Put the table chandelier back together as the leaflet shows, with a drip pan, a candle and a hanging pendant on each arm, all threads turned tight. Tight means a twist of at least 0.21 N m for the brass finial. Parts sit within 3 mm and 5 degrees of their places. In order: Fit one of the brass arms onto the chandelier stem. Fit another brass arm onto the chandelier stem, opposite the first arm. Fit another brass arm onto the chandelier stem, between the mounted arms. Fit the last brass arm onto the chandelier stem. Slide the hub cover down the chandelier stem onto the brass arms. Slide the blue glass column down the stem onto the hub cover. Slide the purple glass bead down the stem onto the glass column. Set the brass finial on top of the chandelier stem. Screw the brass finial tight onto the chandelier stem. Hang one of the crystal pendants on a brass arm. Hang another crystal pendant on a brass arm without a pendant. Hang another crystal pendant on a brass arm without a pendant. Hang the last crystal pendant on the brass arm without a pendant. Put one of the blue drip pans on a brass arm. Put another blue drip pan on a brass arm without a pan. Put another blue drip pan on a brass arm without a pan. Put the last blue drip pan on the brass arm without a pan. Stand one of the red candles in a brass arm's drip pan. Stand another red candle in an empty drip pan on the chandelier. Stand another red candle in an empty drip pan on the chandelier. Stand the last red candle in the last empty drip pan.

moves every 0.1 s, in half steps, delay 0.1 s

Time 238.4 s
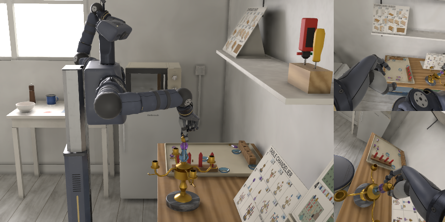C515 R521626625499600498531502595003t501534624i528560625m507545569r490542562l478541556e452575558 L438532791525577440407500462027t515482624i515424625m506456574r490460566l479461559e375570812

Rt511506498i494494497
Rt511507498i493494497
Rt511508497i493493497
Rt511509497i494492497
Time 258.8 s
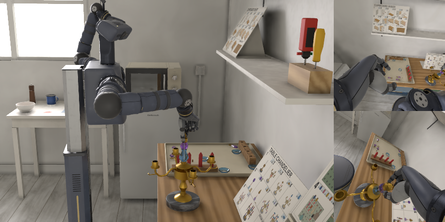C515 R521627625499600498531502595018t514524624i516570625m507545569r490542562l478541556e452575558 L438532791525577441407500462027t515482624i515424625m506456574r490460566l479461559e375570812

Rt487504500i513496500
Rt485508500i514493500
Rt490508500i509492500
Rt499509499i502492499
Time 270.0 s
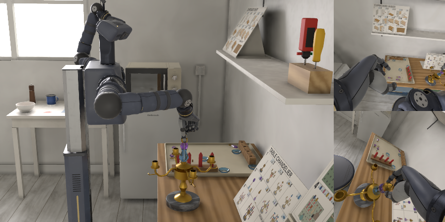C515 R521627625499600498531502595012t511528624i518565625m507545569r490542562l478541556e452575558 L438532791525577441407500462027t515482624i515424625m506456574r490460566l479461559e375570812

Rt503500500i498502500
Rt502497500i499505500
Rt500496500
Rt495498500i505502500
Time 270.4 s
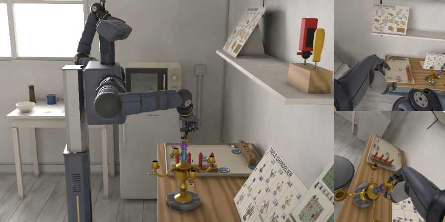C515 R521627625499600498531502595015t514526624i515568625m507545569r490542562l478541556e452575558 L438532791525577441407500462027t515482624i515424625m506456574r490460566l479461559e375570812

Rt488502500i511498500
Rt485506500i515494500
Rt487508500i512493500
Rt495509499i505492499
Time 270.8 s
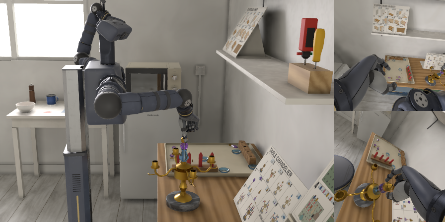C515 R521627625499600498531502595013t501528625i528566625m507545569r490542562l478541556e452575558 L438532791525577441407500462027t515482624i515424625m506456574r490460566l479461559e375570812

Rt504510499i498491498
Rt509511499i494489498
Rt509506500i494492499
Ri495493498
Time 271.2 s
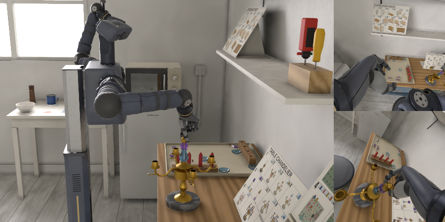C515 R521627625499600498531502595002t500535624i529559625m507545569r490542562l478541556e452575558 L438532791525577441407500462027t515482624i515424625m506456574r490460566l479461559e375570812

Rt509505499i495494497
Rt510505499i494494497
Rt511506498i493495497
Rt512507498i493494497
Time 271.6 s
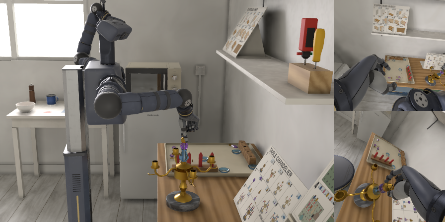C515 R521627625499600498531502595006t503532624i525562625m507545569r490542562l478541556e452575558 L438532791525577441407500462027t515482624i515424625m506456574r490460566l479461559e375570812

Rt512508497i494493497
Rt511509497i495492497
R500500500t509510497i496491498
Rt505500500i497501500
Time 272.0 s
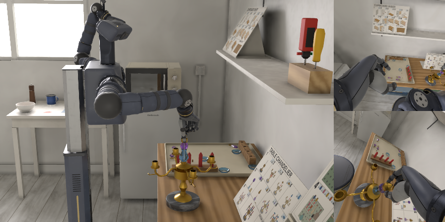C515 R522627625499600498531502595012t511528624i517565625m507545569r490542562l478541556e452575558 L438532791525577441407500462027t515482624i515424625m506456574r490460566l479461559e375570812

Rt503498500i499503500
Rt502496500i500505500
Rt498497500i503503500
Rt491500500i508500500
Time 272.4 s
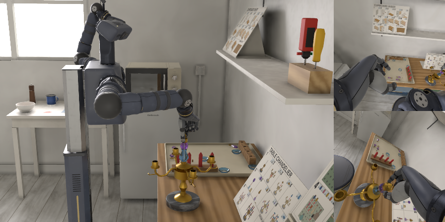C515 R521627625499600498531502595017t515525624i515569625m507545569r490542562l478541556e452575558 L438532791525577441407500462027t515482624i515424625m506456574r490460566l479461559e375570812

Rt485505500i513496500
Rt485508500i513493500
Rt492509499i508492499
Rt501510499i501491499
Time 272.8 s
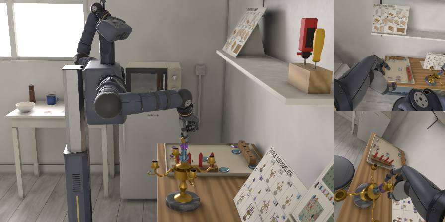C515 R521627625499600498531502595011t498529625i530565625m507545569r490542562l478541556e452575558 L438532791525577441407500462027t515482624i515424625m506456574r490460566l479461559e375570812

Rt507511499i495490498
Rt508509499i494490498
Rt508506500i495493498
Rt509505500
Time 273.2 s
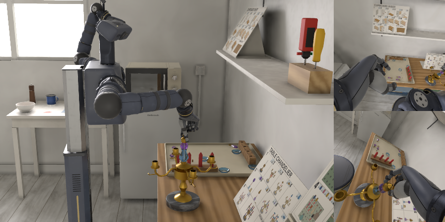C515 R521627625499600498531502595002t500535624i529560625m507545569r490542562l478541556e452575558 L438532791525577441407500462027t515482624i515424625m506456574r490460566l479461559e375570812

hold
Ri496493497
Rt508506499
hold
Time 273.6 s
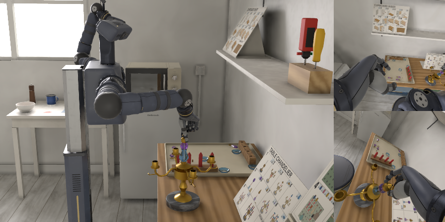C515 R522627625499600498531502595005t502533624i527561625m507545569r490542562l478541556e452575558 L438532791525577440407500462027t515482624i515424625m506456574r490460566l479461559e375570812

Rt508506499i496493498
Rt508507499
hold
Rt500499500i501501500
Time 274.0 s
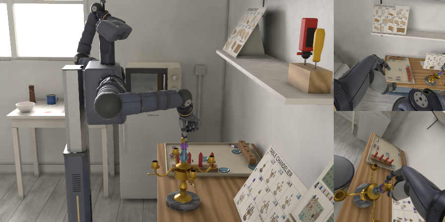C515 R522627625499600498531502595007t503532624i526562625m507545569r490542562l478541556e452575558 L438532791525577441407500462027t515482624i515424625m506456574r490460566l479461559e375570812

Rt498497499i503503499
Rt497497499
Rt497499500i503501500
Rt496502500i503499500
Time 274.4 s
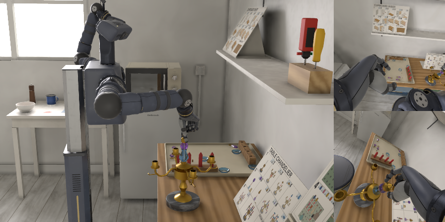C515 R521627625499600498531502595011t501529624i528565625m507545569r490542562l478541556e452575558 L438532791525577441407500462027t515482624i515424625m506456574r490460566l479461559e375570812

Rt496503500i504497500
Rt498504500i502496500
Rt502505500i499495499
Rt506508500i495492499
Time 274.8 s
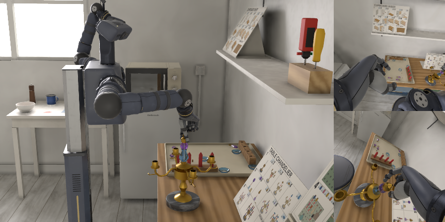C515 R521627625499600498531502595006t497532624i532562625m507545569r490542562l478541556e452575558 L438532791525577441407500462027t515482624i515424625m506456574r490460566l479461559e375570812

Rt509510499i494490497
Rt509506500i495493498
hold
hold
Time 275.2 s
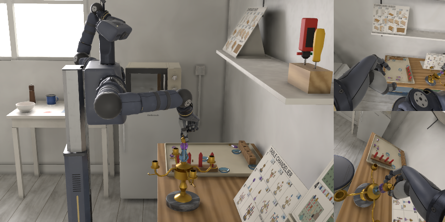C515 R521627625499600498531502595003t501534624i529560625m507545569r490542562l478541556e452575558 L438532791525577441407500462027t515482624i515424625m506456574r490460566l479461559e375570812

hold
hold
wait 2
Ri496493498
hold
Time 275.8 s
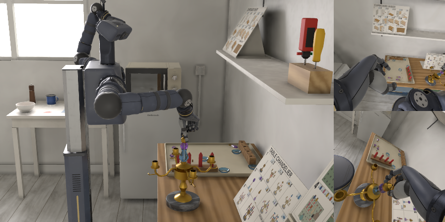C515 R521627625499600498531502595003t501534624i529560625m507545569r490542562l478541556e452575558 L438532791525577441407500462027t515482624i515424625m506456574r490460566l479461559e375570812

Rt506508499i497492498
Rt501504499i500497498
Rt497499499i503501499
Rt497497500i503503500
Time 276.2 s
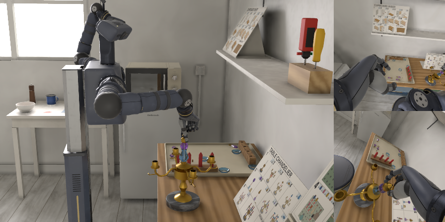C515 R521627625499600498531502595004t501534624i528561625m507545569r490542562l478541556e452575558 L438532791525577441407500462027t515482624i515424625m506456574r490460566l479461559e375570812

Rt501495500i499505500
Rt507493500i492507500
Rt513493500i487507500
Rt513494500i487505500
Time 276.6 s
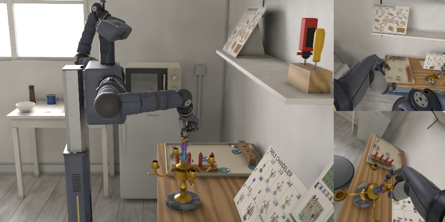C515 R521627625499600498531502595011t501529624i528566625m507545569r490542562l478541556e452575558 L438532791525577441407500462027t515482624i515424625m506456574r490460566l479461559e375570812

Rt500500501i500500501m500500501
Rt504499500i497500500m500499504r500499503l500499502
Rt503499500m500499505r500498504l501498503
Rt505508500i495499500l501499503
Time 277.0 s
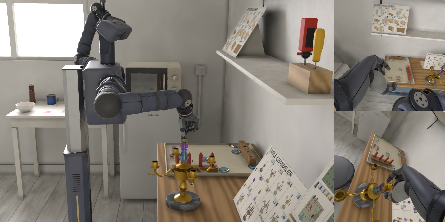C515 R521627625499600498531502595017t509525625i520569625m507544570r490542563l478540556e452575558 L438532791525577441407500462027t515482624i515424625m506456574r490460566l479461559e375570812

Rt502506500i498497500
Rl500500501
Rt501499499i500495500
Rt501505499i500498500
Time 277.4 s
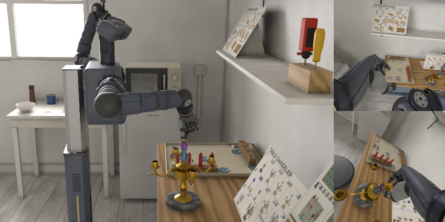C515 R521627625499600498531502595013t514527625i515568625m507544574r490540566l479539560e452575558 L438532791525577441407500462027t515482624i515424625m506456574r490460566l479461559e375570812

Rt501512497i501492498m500500498r500500498l500500498
Rt502519495i502487496m500500497r500500497
Rt502521494i502485495m500500497l501500497
Rm500500497r500500497l501501497
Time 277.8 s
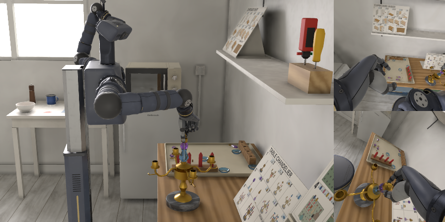C515 R522627625499600498531502595011t514529625i515566625m507544572r490540564l479539558e452575558 L438532791525577441407500462027t515482624i515424625m506456574r490460566l479461559e375570812

Rm500500497r500500497
Rm500500497r500500497l500500498
Rm500500497r500500497l500500498
hold
Rm500500497r500501497l500501498
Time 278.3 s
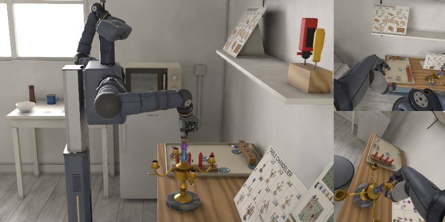C515 R521627625499600498531502595011t514529625i515566625m507544567r491540560l479540554e452575558 L438532791525577441407500462027t515482624i515424625m506456574r490460566l479461559e375570812

hold
Rm500500497l500501498
Rr499501498
hold
Rm500501499r499501499l500501499
hold
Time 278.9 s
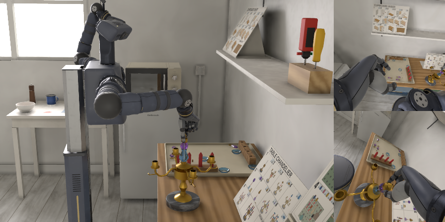C515 R521627625499600498531502595011t514529625i515566625m507545563r490542556l478542551e452575558 L438532791525577441407500462027t515482624i515424625m506456574r490460566l479461559e375570812

Rr500502499
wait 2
Rt501509498i501491498m500500501r500499501l500500501
Rt500496500i500504500m500500502r500498502l500499502
Rt498496500i502505500m500500503r500498503
Rt493498500i507503500m500500503r500499503l501499502
Rt487503500i513498500l501500502
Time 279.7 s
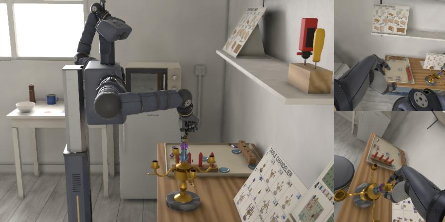C515 R521627625499600498531502595017t513525625i516569625m507545565r490541558l478541553e452575558 L438532791525577441407500462027t515482624i515424625m506456574r490460566l479461559e375570812

Rt485507500i514493500m500500502r500500502
Rt490509500i510492500
Rt500511500i501490499m500500502r500500501l500500501
Rt510515499i494486496r500500501
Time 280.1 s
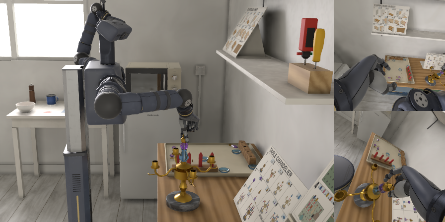C515 R521627625499600498531502595005t498533625i531561625m507545568r490541560l478541555e452575558 L438532791525577441407500462027t515482624i515424625m506456574r490460566l479461559e375570812

Rt514517498i491483494
Rt516511499i493487496r500500501
hold
Rt516511498i494487495m500500501l500500501
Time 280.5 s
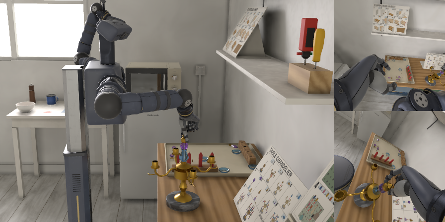C515 R522627625499600498531502595003t501535625i528561625m507545569r490541561l478541555e452575558 L438532791525577441407500462027t515482624i515424625m506456574r490460566l479461559e375570812

Rt514513497i493486494
Rt514514495
Rt514516494i493485493
Rt514518494l501500500
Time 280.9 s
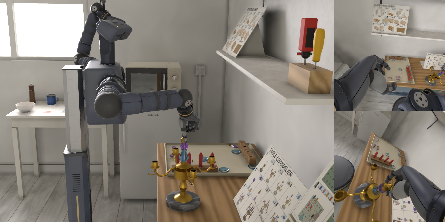C515 R522627625499600498531502595008t506531625i524563625m507545570r490541562l478541556e453575558 L438532791525577441407500462027t515482624i515424625m506456574r490460566l479461559e375570812

Rt513519494i496484494
Ri498484494
R497500499t503500499i497502500
Rt501497499i498505500r500500501
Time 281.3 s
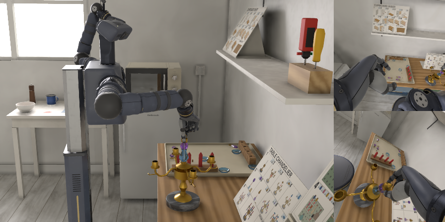C515 R522627625499600498531502595012t514528625i515565625m507545570r490541562l479541556e452575558 L438532791525577441407500462027t515482624i515424625m506456574r490460566l479461559e375570812

Rt499496499i500505500
Rt495498500i504503500
Rt489501500i510499500
R503500501t485506500i514494500 L500500500
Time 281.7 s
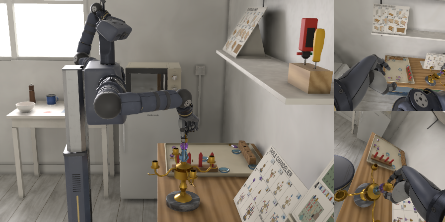C515 R521627625499600498531502595018t511525625i517570625m507545570r490541563l479541556e452575558 L438532791525577440407500462027t515482624i515424625m506456574r490460566l479461559e375570812

Rt487508500i513492500
Rt495510500i505491499
Rt507514499i497488497
Rt514517498i492484495
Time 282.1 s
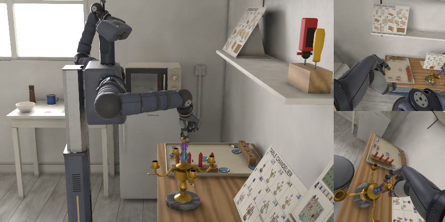C515 R522627625499600498531502595004t498533625i531561625m507545570r490541563l479541556e453575558 L438532791525577441407500462027t515482624i515424625m506456574r490460566l479461559e375570812

Rt516511499i493487496
Ri493488496
Rt515510498i493488495 L500500500
R497500499t515512497i493487494
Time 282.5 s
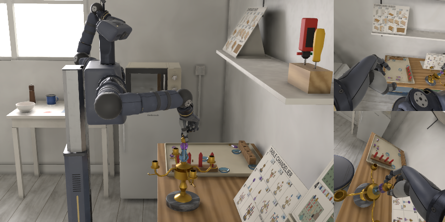C515 R522627625499600498531502595004t502534625i528560625m507545570r490541563l479541556e453575558 L438532791525577441407500462027t515482624i515424625m506456574r490460566l479461559e375570812

Rt514514496i493487494
Rt515515495
Rt514517494i495485494
Ri496484494
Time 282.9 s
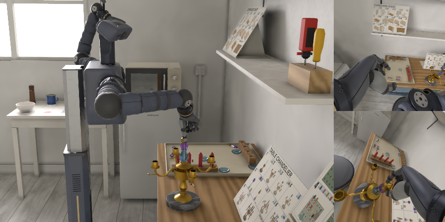C515 R522627625499600498531502595009t508530625i521564625m507545570r490541563l479541556e453575558 L438532791525577441407500462027t515482624i515424625m506456574r490460566l479461559e375570812

Rt511519494
Rt504500500i496501500
Rt502497499i498504500
Rt501496499i499506500
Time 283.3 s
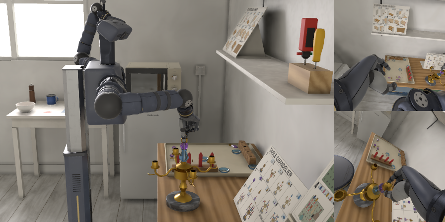C515 R522627625499600498531502595012t512528625i515566625m507545570r490541563l479541556e452575558 L438532791525577441407500462027t515482624i515424625m506456574r490460566l479461559e375570812

Rt499497500i503504500
Rt492500500i508501500
R501500502t486504500i513496500
Rt485508500i514492500
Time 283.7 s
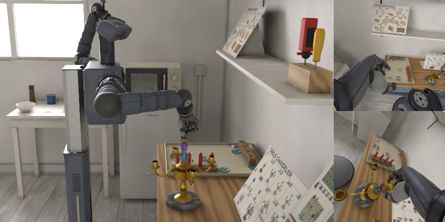C515 R521627625499600498531502595016t506526625i523569625m507545570r490541563l479541556e452575558 L438532791525577440407500462027t515482624i515424625m506456574r490460566l479461559e375570812

Rt492509500i509491500
Rt502512500i500489498
Rt512516499i493485496
Rt514517498i491484494
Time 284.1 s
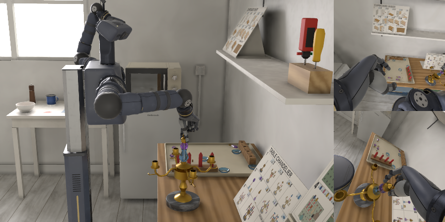C515 R521627625499600498531502595002t499534625i530559625m507545570r490541563l479541556e452575558 L438532791525577441407500462027t515482624i515424625m506456574r490460566l479461559e375570812

Rt516511499i493488496
hold
Rt516511498i494487495
Rt515514496i494487494
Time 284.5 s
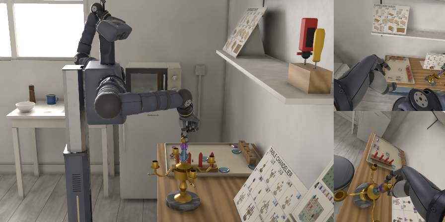C515 R522627625499600498531502595005t503533626i527561625m507545570r490541563l479541556e453575558 L438532791525577441407500462027t515482624i515424625m506456574r490460566l479461559e375570812

R499500498t514515495i493486494
Rt514517494
Rt513518494i494485494
Rt512519494
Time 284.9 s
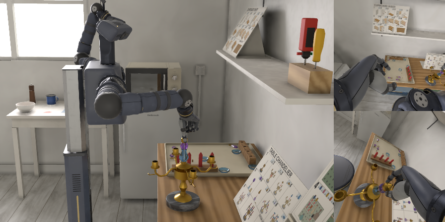C515 R522627625499600498531502595010t509529625i520564625m507545570r490541563l479541556e453575558 L438532791525577441407500462027t515482624i515424625m506456574r490460566l479461559e375570812

hold
Rt503499499i498503500
Rt502496499i499506500
Rt500496500i500505500
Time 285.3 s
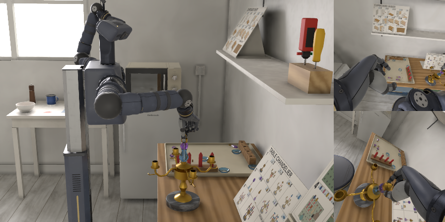C515 R522627625499600498531502595014t513527625i515567625m507545570r490541563l479541556e452575558 L438532791525577441407500462027t515482624i515424625m506456574r490460566l479461559e375570812

Rt494498500i505502500
Rt488502500i511498500
Rt485507500i514494500
Rt489509500i511492500
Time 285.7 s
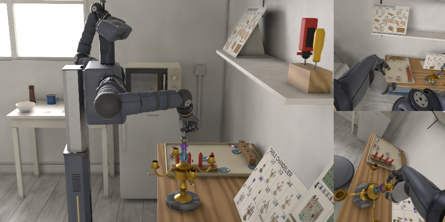C515 R522627625499600498531502595015t502526625i526568625m507545570r490541563l479541556e452575558 L438532791525577441407500462027t515482624i515424625m506456574r490460566l479461559e375570812

R501500502t498511500i504490499
Rt508515499i495486497
Rt514517498i492483494
Rt516511499i493487495
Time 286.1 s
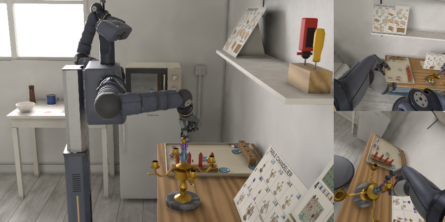C515 R522627625499600498531502595002t500535625i529559625m507545570r490541563l479541556e453575558 L438532791525577441407500462027t515482624i515424625m506456574r490460566l479461559e375570812

Ri493488495
Rt515511498
R497500499t515512497i492487494
Rt516514496i493487494
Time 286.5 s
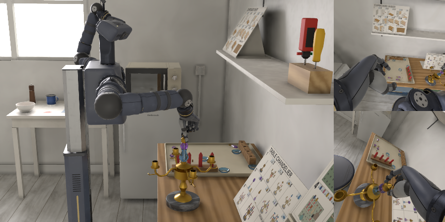C515 R522627625499600498531502595004t502534625i527561625m507545570r490541563l479541556e453575558 L438532791525577441407500462027t515482624i515424625m506456574r490460566l479461559e375570812

Rt517514495
Rt517516495i495486494
Ri496485494
Rt516517495
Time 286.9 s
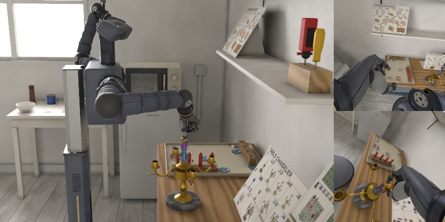C515 R522627625499600498531502595007t505532624i519564625m507545570r490541563l479541556e453575558 L438532791525577441407500462027t515482624i515424625m506456574r490460566l479461559e375570812

Rt509496501i496502500
Rt507493500i498506500
Rt507492500i499507500
Rt500497500i503504500
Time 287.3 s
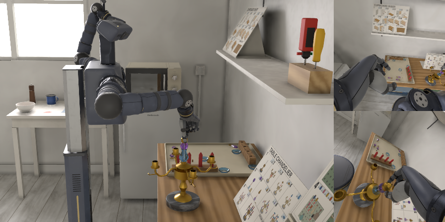C515 R522627625499600498531502595014t511527624i515568625m507545570r490541563l479541556e453575558 L438532791525577441407500462027t515482624i515424625m506456574r490460566l479461559e375570812

Rt491500500i509500500
R503500501t486505500i514495500
Rt486508500i513492500
Rt494510500i507491500
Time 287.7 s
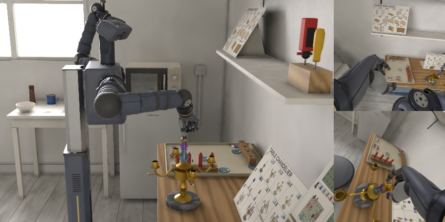C515 R522627625499600498531502595014t502527624i527567625m507545570r490541563l479541556e452575558 L438532791525577440407500462027t515482624i515424625m506456574r490460566l479461559e375570812

Rt504513500i498488498
Rt513517499i492484496
Rt514516498i492484494
Rt516511499i494488495
